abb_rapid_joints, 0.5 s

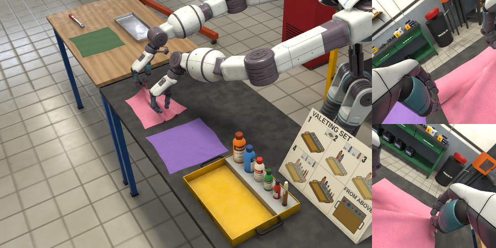R joints 86 20 -86 44 81 -42 2, 972 -127 93, 0 1 -100, 92 40 1, 0, tips 24 63 149, 30 84 153, 6 57 153. L joints 89 21 -98 70 47 -69 85, 880 75 82, -1 0 -100, -92 -39 1, 18, tips 22 -39 155, 30 -78 156, 6 -77 155. Torso joints 555. Base. Camera 751 1725 1288, 1 -78 -63, -99 6 -9
T_ROB_R: MoveAbsJ [85.9,20.0,-86.3,44.2,81.0,-42.4,1.5], vmax, fine, tool0;
T_ROB_R: g_MoveTo 0.0;
T_ROB_R: Set_thumb [23.9,63.1,149.1];
T_ROB_R: Set_index [30.0,83.5,153.3];
T_ROB_R: Set_middle [6.0,57.5,153.0];
T_ROB_L: MoveAbsJ [89.2,21.4,-97.8,69.9,46.8,-68.5,85.0], vmax, fine, tool0;
T_ROB_L: g_MoveTo 18.0;
T_ROB_L: Set_thumb [21.5,-39.1,154.6];
T_ROB_L: Set_index [29.9,-78.0,156.3];
T_ROB_L: Set_middle [5.8,-77.0,155.1];
Set_torso [555.4];
Set_base [0.0,0.0,0.0];

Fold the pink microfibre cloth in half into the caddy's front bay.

T_ROB_R: Set_thumb [22.4,64.0,148.6];
T_ROB_R: Set_index [30.0,83.4,153.3];
T_ROB_R: Set_middle [6.1,56.1,152.3];
T_ROB_L: MoveAbsJ [88.1,20.6,-97.8,68.7,45.9,-67.8,85.3], vmax, fine, tool0;
T_ROB_L: g_MoveTo 56.1;
T_ROB_L: Set_thumb [20.9,-18.8,153.1];
T_ROB_L: Set_index [29.9,-96.3,154.3];
T_ROB_L: Set_middle [5.8,-96.6,154.8];
Set_base [-0.1,0.1,0.0];
